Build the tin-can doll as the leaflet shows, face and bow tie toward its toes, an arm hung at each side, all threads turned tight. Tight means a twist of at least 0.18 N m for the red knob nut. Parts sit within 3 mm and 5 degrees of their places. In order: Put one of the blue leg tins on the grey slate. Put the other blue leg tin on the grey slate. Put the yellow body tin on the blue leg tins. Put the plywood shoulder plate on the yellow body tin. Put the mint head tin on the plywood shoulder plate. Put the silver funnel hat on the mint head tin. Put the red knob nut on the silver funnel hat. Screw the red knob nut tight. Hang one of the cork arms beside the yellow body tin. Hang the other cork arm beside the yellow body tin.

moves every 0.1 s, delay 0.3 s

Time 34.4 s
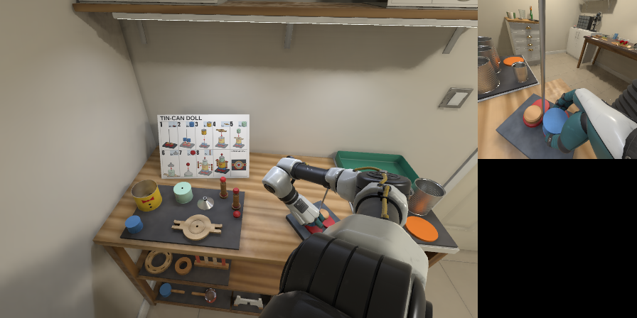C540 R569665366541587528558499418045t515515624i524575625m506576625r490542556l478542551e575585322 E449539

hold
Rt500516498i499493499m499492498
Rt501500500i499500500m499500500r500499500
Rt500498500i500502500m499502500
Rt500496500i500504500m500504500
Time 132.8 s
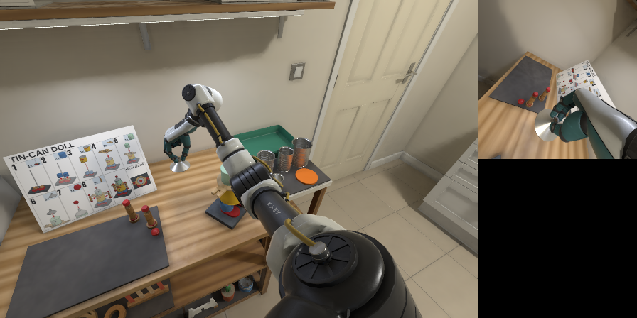C540 R457612392496600491402494479007t515536625i524558625m506558625r489543558l478541553e517591338 E449539

R546480504503497497500
R534484501502498497500
R522488499502498498500
R510493498
R504496499
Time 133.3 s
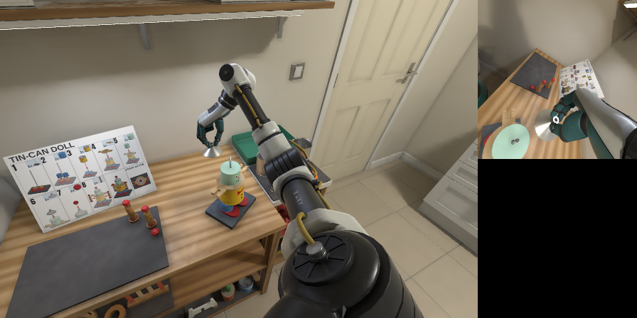C540 R483602398501600497403500474007t515536625i524558625m506558625r489543558l478541553e534583341 E449539

hold
hold
hold
hold
hold
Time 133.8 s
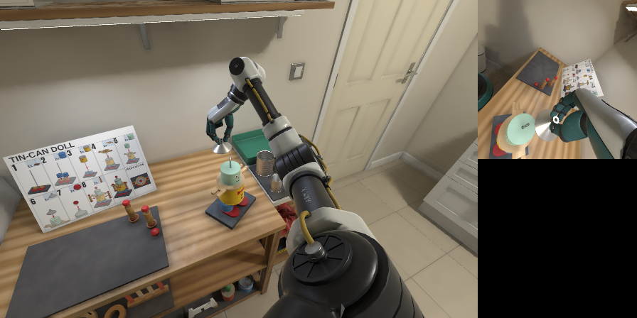C540 R487600398502600498404501473007t515536625i524558625m506558625r489543558l478541553e537582341 E449539

R500498497
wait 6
R505498493
R511498487499500500500
R518498483
R519499481498500501500
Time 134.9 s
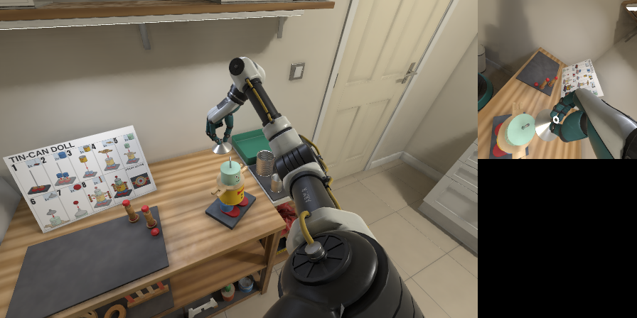C540 R487600398502600498404501473007t515536625i524558625m506558625r489543558l478541553e538582341 E449539

R515505483
R509512488
R503516494499500501500
R501517498
R500515499
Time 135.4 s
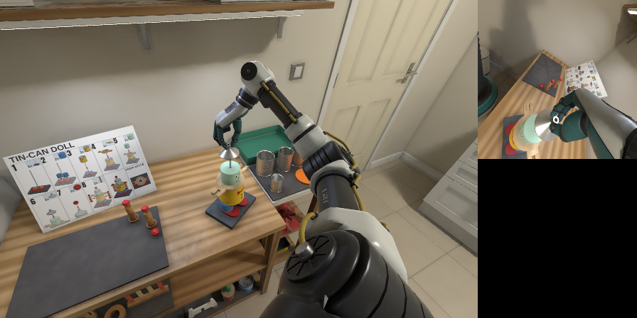C540 R494602390501600496404500473007t515536625i524558625m506558625r489543558l478541553e556577337 E449539

R500512499
R500509498
R500507498
R500504498
hold
